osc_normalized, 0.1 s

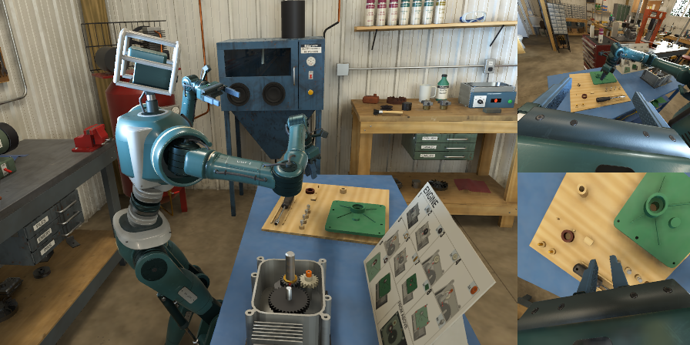R 521 -213 147, 29 3 -96, 4 -100 -2, 23. L 366 146 390, 41 -88 -24, -91 -39 -12, 110. Base. Camera -262 -1282 682, 44 82 -37, 88 -48 -4

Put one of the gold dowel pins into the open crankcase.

[0.024, 0.143, -0.042, -0.004, 0.083, 0.032, 0.61, 0.000, 0.000, 0.000, 0.000, 0.000, 0.000, -1.00, 0.000, 0.000, 0.000]
